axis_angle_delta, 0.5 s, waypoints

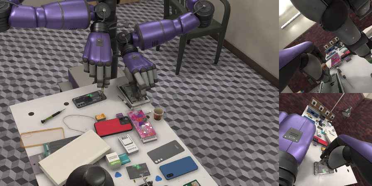R 624 -307 101, 9 -7 -99, 90 -42 11, 0, tips 28 70 217, 42 92 219, 10 92 219, -18 75 98, -39 73 89. L 764 -168 59, 62 -6 -78, -78 7 -62, 12, tips 29 -54 196, 30 -110 198, 11 -76 130, -17 -70 116, -37 -69 104. Camera 1810 -852 1126, -65 42 -64, 48 87 8

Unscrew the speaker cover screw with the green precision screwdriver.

right position: -0.2 0.1 0.4; rotation: 0.12 0.99 0.04 0.1; thumb: 0.0 0.7 -0.3; index: -0.1 -0.5 -0.2; middle: 0.0 -0.5 -0.2; ring: -0.1 0.0 0.0; little: 0.1 0.0 0.0
left position: 0.0 0.0 0.0; gripper: 1.2; thumb: 0.0 0.0 0.0; index: 0.0 0.0 0.0; middle: 0.0 0.0 0.0; ring: 0.0 0.0 0.0; little: 0.0 0.0 -0.1
